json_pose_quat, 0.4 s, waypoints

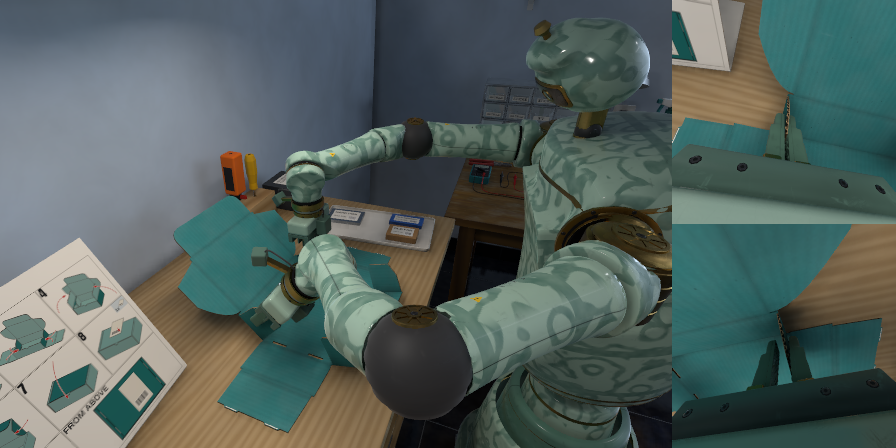R 593 15 51, -4 1 -100, -11 -99 0, 15. L 619 230 58, 67 -5 -74, -10 -99 -2, 2. Base. Camera 310 728 576, 26 -83 -49, -95 -30 -1
{"right": {"position": [0.593, 0.015, 0.051], "rotation": [0.002, -0.998, 0.053, 0.022], "gripper": 0.015}, "left": {"position": [0.619, 0.230, 0.058], "rotation": [0.010, 0.931, -0.049, 0.361], "gripper": 0.002}, "base": [0.000, 0.000, 0.000]}

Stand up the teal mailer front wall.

{"right": {"position": [0.592, 0.016, 0.051], "rotation": [0.002, -0.998, 0.060, 0.030], "gripper": 0.000}, "left": {"position": [0.618, 0.230, 0.054], "rotation": [0.013, 0.933, -0.047, 0.357], "gripper": 0.000}}
